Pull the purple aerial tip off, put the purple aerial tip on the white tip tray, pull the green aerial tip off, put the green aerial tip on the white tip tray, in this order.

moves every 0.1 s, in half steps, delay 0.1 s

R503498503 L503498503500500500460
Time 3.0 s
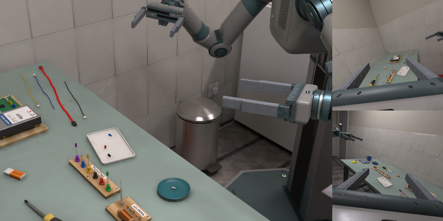C531 R487644618470507405405488529128e559697716 L535625473409507541542516589128e653669485

L495500506500498497460
L481506513500496494460
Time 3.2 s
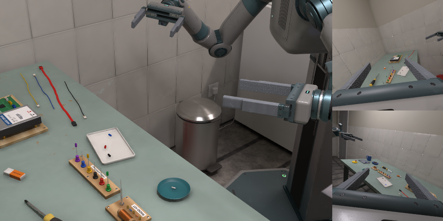C531 R487643618470507405405488529128e559697716 L535625473409507541542516589105e653669485

L455516524501492487460
L427530537500486479460
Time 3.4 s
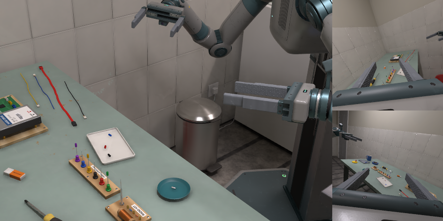C531 R487643618470507405405488529128e559697716 L533626474409509540541515590067e653669484

L405538547500482470468
L392544556501478466500
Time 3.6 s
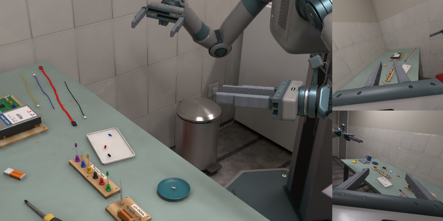C531 R487643618470507405405488529128e559697717 L526629477408515537538512592027e653666482

L408538550501480472500
L440526535500486482500
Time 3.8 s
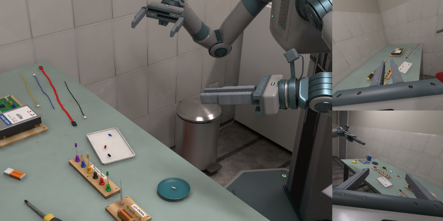C531 R487643618470507405405488529128e559697717 L517633482408524531534508594019e652659477

L470512519501492490500
L486504509500496494500
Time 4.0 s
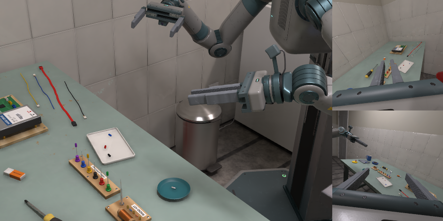C531 R487644618470507405405488529128e559697716 L512635484408529528530506595019e650653472

L491502508
L491502508500498497500
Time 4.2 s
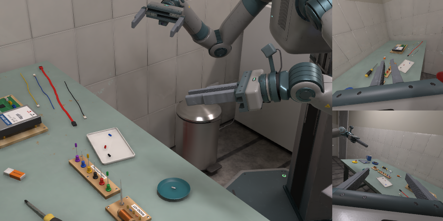C531 R487643618470507405405488529128e559697716 L511636485408530527530505595019e649651471

L491502508500498497500
L491502508500498497500
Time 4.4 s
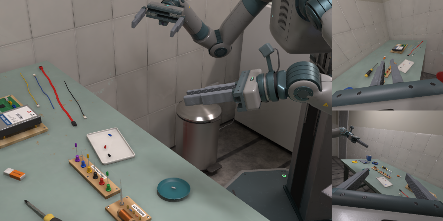C531 R487643618470507405405488529128e559697716 L510636485409531526529505595019e649650470

L491502508500498497500
L491502508498498496500
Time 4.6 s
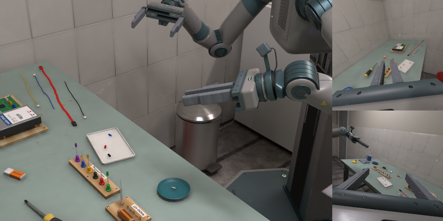C531 R487643619470507405405488529128e559697717 L509636486409532526529505596019e648650470

L491502508
L491502508501498496500
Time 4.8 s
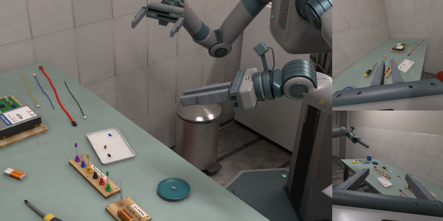C531 R487643618470507405405488529128e559697717 L508637486409533525528505596019e647649469

L491502508501496496500
L491502508
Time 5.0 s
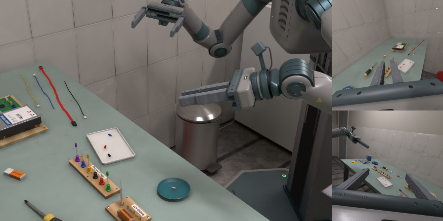C531 R487643618470507405405488529128e559697717 L507637486409534525528504596019e647648468

L492502509500498497500
L493502508500498497500
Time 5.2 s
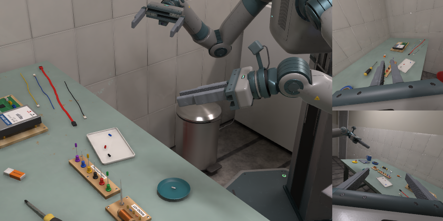C531 R487643618470507405405488529128e559697717 L506638487409535524527504596019e646646468

L498502499498496496500e480522504
L504504490498494496500e462576525
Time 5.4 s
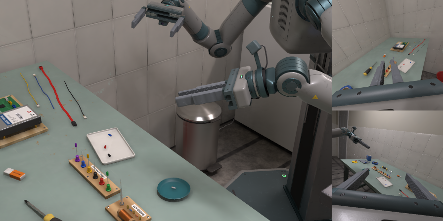C531 R487643618470507405405488529128e559697717 L505638487409535523526504596019e645646467

L504506490498494496500e433622545
L494506500e403640559
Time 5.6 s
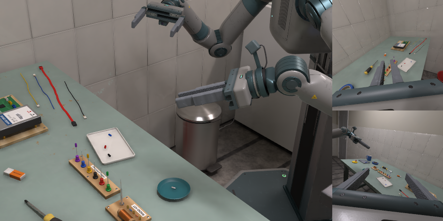C531 R487643619470507405405488529128e559697717 L505639486409537521525504597019e643650468

L481504518501500496500e372634563
L468504530501500493500e359612560
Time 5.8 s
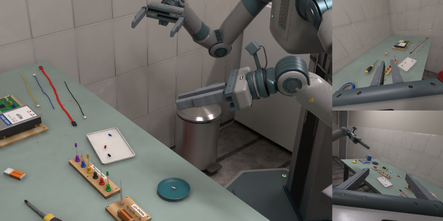C531 R487643618470507405405488529128e559697717 L505639486410537520523504597019e636662473

L461508532501498490500e349588559
L457514531501494487500e336578571
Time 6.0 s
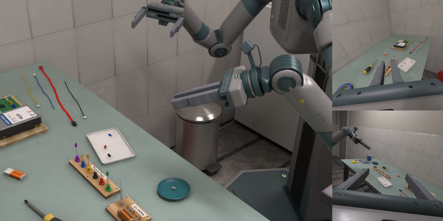C531 R487643618470507405405488529128e559697717 L502640488410539521524503597019e625672478

L454518528500492484500e332566579
L452518527500490484500e338550581
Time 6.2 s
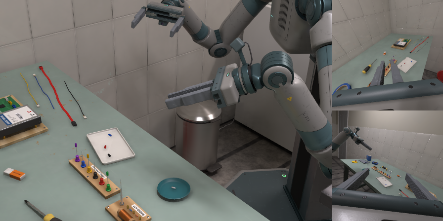C531 R487643619470507405405488529128e559697717 L498642490411542519522502598019e612679483

L438526534500486479500e327534590
L418538542500482473500e313520607
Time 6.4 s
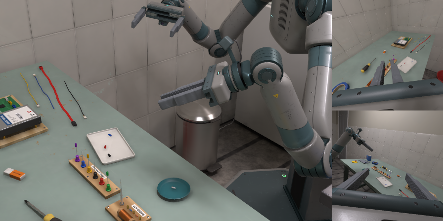C531 R487643618470507405405488529128e559697717 L494643492413546517519500598019e598684490

L398548552501478466500e305504619
L387552558500476463500e319488621
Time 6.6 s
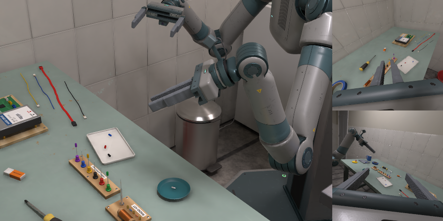C531 R487643618470507405405488529128e559697717 L487647496416553513514499599019e584686499

R500498503 L387554558502476462500e344476616
L390556558500476460500e364470612
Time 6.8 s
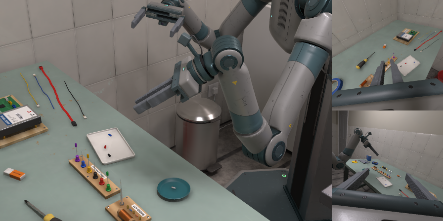C531 R487644619470507405405488529128e559697716 L477652500421561508508497600019e568686509

L392560556499476462500e382464610
L391564554499474462500e391462615
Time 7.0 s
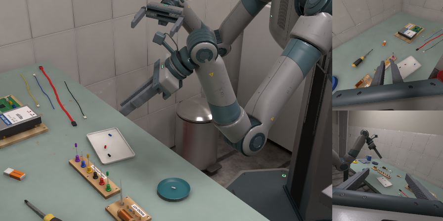C531 R487643619470507405405488529128e559697716 L467656505429570504501496600019e556684518

L393570549499474462500e399456624
L395574546499474462500e403448631
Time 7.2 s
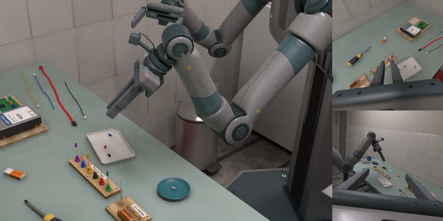C531 R487643619470507405405488529128e559697717 L458662509437577499493496600019e547681527

L403578540499476465500e416444626
L416580532499478467500e430444609
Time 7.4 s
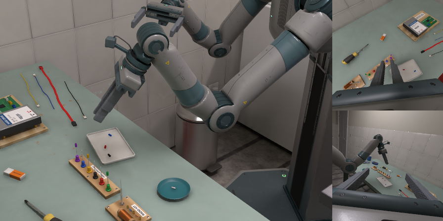C531 R487643619470507405405488529128e559697717 L449668513446584495486496599019e538676538

L436572521498482475500e449452585
L460558510499488480500e464462562
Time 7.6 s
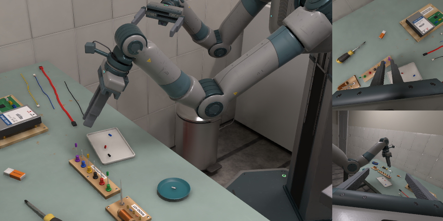C531 R487644619470507405405488529128e559697717 L442674516455589493479498598019e531671547

L480540501e480476541
L493522496498496496500e491490522
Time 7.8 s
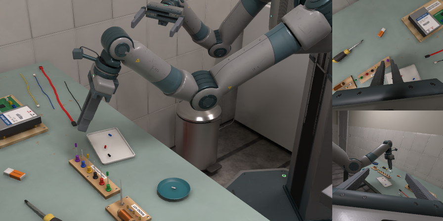C531 R487644619470507405405488529128e559697717 L438679517460591491476499597019e528667553

L500510497
hold
